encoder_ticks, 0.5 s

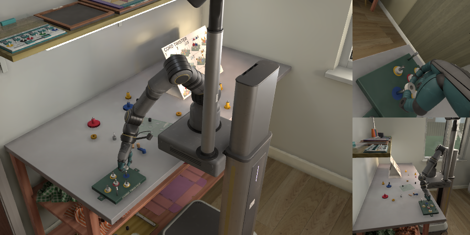R joints -96 40 -43 128 109 49 -134, 207 350 54, 0 0 -100, -21 98 0, 8, tips 14 24 90, 15 52 92, 5 36 60. Torso joints 568. Base. Camera -664 1147 1110, 50 -65 -57, -79 -61 0
957,2508,1554,3506,3285,2606,520,8,14,24,90,15,52,92,5,36,60,568,0,0,2048

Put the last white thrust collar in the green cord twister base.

972,2541,1575,3507,3354,2626,457,6,14,25,90,15,50,91,5,36,60,568,0,0,2048
